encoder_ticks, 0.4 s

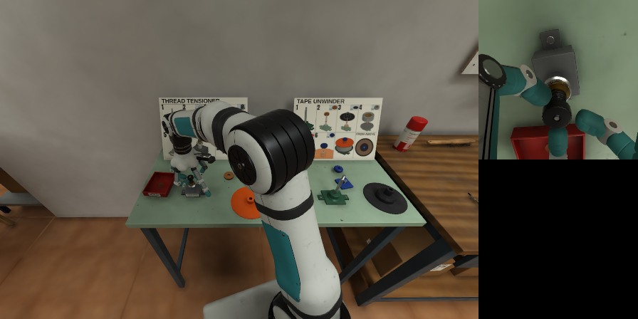R joints -20 21 94 0 65 -78, 572 193 85, -1 0 -100, -15 99 0, 31, tips 0 -23 132, 113 -37 129, 14 19 132, -14 19 132, -113 -37 129. Torso joints 531. Base. Head -17 41. Camera 23 163 645, 72 -22 -66, -30 -96 0
1815,2288,3115,2050,2791,1158,31,0,-23,132,113,-37,129,14,19,132,-14,19,132,-113,-37,129,531,0,0,2048,1852,2518

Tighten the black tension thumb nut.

1815,2285,3118,2046,2786,613,31,0,-23,132,113,-36,129,14,18,132,-14,19,132,-113,-37,129,531,0,0,2048,1853,2518
